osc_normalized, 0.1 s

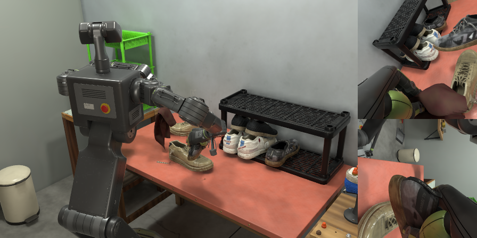R 192 -368 183, 67 16 -73, -23 97 0, 34, tips 25 26 124, 20 77 125, 5 73 127, -13 65 121, -28 68 109. L 362 -127 291, 0 1 -100, -48 88 1, 0, tips 11 -38 125, 22 -51 126, 4 -54 128, -13 -48 122, -28 -49 109. Base. Camera -1295 -932 1024, 84 37 -40, 38 -92 -5

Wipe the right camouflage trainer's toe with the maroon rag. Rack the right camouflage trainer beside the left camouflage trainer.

[0.000, 0.000, 0.000, 0.000, 0.000, 0.000, 0.61, 0.000, 0.000, 0.000, 0.000, 0.000, 0.000, 0.000, 0.000, 0.000, 0.000, 0.000, 0.000, 0.000, 0.000, 0.000, 0.000, 0.000, 0.000, 0.000, 0.000, 0.000, 1.00, 0.000, 0.000, 0.000, 0.000, 0.000, 0.000, 0.000, 0.000, 0.000, 0.000, 0.000, 0.000, 0.000, 0.000, 0.000, 0.013, -0.160, -0.043]
